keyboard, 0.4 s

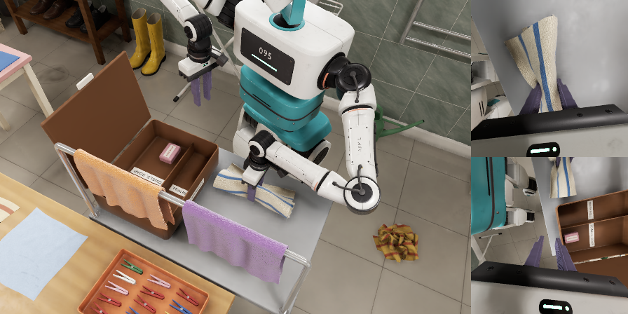R -78 824 867, 0 100 0, -72 0 -69, 30. L 104 1045 650, 0 100 -1, -51 -1 -86, 38. Base. Camera 1066, 3 79 61, 100 -4 0

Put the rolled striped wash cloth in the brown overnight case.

L> r23 x5
